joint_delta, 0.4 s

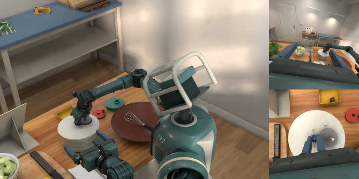R joints 86 61 -89 95 -117 80 72, 552 -393 152, 36 -26 -90, -58 -81 0, 17. L joints 63 53 10 117 -77 80 5, 378 253 568, 62 -78 -7, -78 -62 -4, 110. Torso joints 496. Base. Camera 155 1146 1345, 5 -84 -55, -100 -2 -5

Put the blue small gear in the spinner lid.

R490499497497494489504483 L500500499500499500500500 B500500500
